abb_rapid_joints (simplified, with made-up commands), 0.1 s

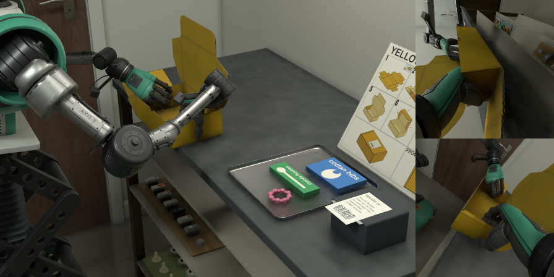R joints 43 35 -36 89 89 -79 -63, 484 -101 853, -1 18 -98, -3 98 18, 45, tips 14 17 124, 21 76 125, 4 78 125, -12 78 122, -27 76 109. L joints 17 48 -34 120 45 -38 -62, 491 112 841, 75 1 -66, -2 100 0, 0, tips 14 -36 124, 20 -48 125, 4 -50 124, -12 -50 120, -28 -49 109. Torso joints 250. Base. Camera -191 -1657 1679, 37 81 -45, 90 -44 -3
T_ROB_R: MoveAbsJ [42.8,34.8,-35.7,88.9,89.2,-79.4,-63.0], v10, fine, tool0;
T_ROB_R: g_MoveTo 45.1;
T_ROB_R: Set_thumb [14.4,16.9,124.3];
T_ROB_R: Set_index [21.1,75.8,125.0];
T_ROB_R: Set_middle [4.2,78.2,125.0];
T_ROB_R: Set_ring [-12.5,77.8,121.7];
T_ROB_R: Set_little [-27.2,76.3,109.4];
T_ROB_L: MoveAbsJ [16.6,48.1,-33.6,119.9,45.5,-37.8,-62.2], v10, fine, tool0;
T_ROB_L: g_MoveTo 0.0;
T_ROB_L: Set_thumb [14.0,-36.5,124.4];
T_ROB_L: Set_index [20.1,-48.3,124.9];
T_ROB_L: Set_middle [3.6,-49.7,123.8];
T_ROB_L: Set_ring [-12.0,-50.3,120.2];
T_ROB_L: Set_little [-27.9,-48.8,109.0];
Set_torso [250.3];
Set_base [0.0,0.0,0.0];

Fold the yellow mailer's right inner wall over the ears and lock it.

T_ROB_R: MoveAbsJ [44.4,34.5,-37.9,89.3,85.8,-80.0,-60.7], v100, fine, tool0;
T_ROB_R: g_MoveTo 26.7;
T_ROB_R: Set_thumb [15.0,24.4,123.3];
T_ROB_R: Set_index [21.1,71.2,125.0];
T_ROB_R: Set_middle [4.2,75.2,125.0];
T_ROB_R: Set_ring [-12.5,77.2,121.7];
T_ROB_R: Set_little [-27.2,74.1,109.4];
T_ROB_L: MoveAbsJ [15.6,48.3,-34.1,118.6,45.1,-34.6,-64.2], v80, fine, tool0;
T_ROB_L: Set_thumb [17.8,-65.2,111.7];
T_ROB_L: Set_index [19.1,-33.9,117.8];
T_ROB_L: Set_middle [4.1,-46.1,121.9];
T_ROB_L: Set_ring [-12.0,-49.9,120.0];
T_ROB_L: Set_little [-27.2,-47.5,108.5];
Set_base [0.1,0.0,0.0];
